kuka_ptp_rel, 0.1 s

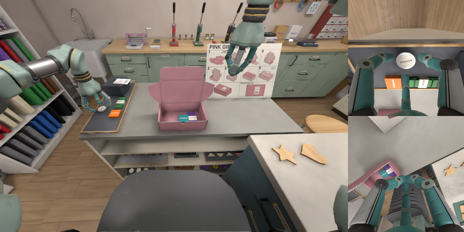R joints 129 30 -112 73 -101 123 -36, 538 -226 1104, 0 0 -100, -85 -53 0, 0, tips 0 -8 146, 7 3 147, -6 3 147. L joints 105 46 -108 68 -111 105 18, 582 394 899, 0 0 -100, 85 52 0, 61, tips 0 39 146, 33 -20 146, -33 -20 146. Torso joints 261. Base. Head 0 45. Camera 108 1 1298, 70 0 -71, 0 -100 0

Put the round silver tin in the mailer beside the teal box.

L: PTP_REL {A1 -0.30, A2 0.07, A3 0.08, A4 0.14, A5 -0.01, A6 -0.31, A7 0.24}
L: GRIP(61.7)
